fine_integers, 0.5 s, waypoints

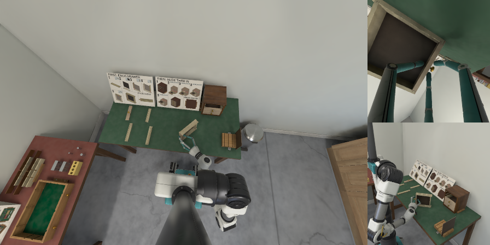R 370 67 81, 67 72 -17, -73 68 0, 32, tips 0 -22 200, 19 11 200, -19 11 199. Base. Camera 31 1 1180, 40 5 -92, 12 -99 0
37045,6651,8059,-7178,16321,5961,3167,0,-2209,19956,1923,1108,19952,-1938,1128,19943,0,0,0

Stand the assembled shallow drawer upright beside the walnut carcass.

37066,6696,8032,-7183,16334,5956,1828,0,-1400,19956,1330,789,19952,-1349,726,19943,2,3,1
